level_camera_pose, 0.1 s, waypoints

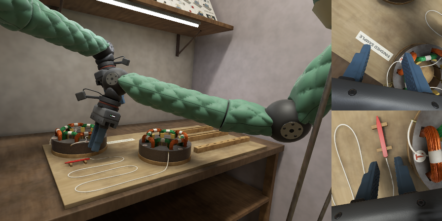R -208 215 601, -27 94 -20, -59 0 81, 24. L -185 99 788, 33 93 -18, -50 1 -87, 50. Base. Camera 1115, 1 15 99, 100 -6 0
R448554400473594480441500581024 L454525447533593482450501413050 B500500500

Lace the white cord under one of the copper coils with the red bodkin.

R448554400473594480441500581025 L454525447532593482450500413050
